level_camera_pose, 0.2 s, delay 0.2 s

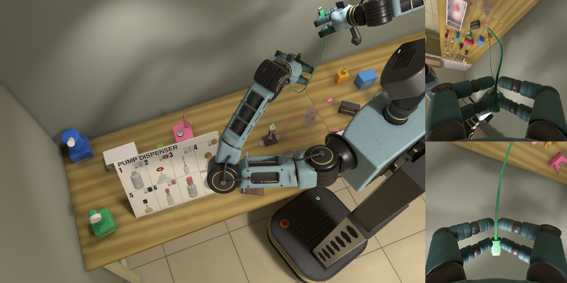R 327 908 903, -45 71 55, -77 0 -63, 4, tips 19 -10 109, 19 10 109, -19 13 110, -19 -13 110. L 223 905 723, 45 62 64, -82 0 57, 3, tips 19 10 109, 19 -10 109, -19 -11 109, -19 11 109. Base. Camera 1472, -3 89 46, 100 3 0
R582727476455571555423500437004t500500500i500500500m500500500r500500500 L556726431545562564418500557003t500500500i500500500m500500500r500500500 B500500500

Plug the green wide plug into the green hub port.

Rm500476474r500524474 L556726431545563564418500557003t500499500i500501500m500522476r500478475 B502503503
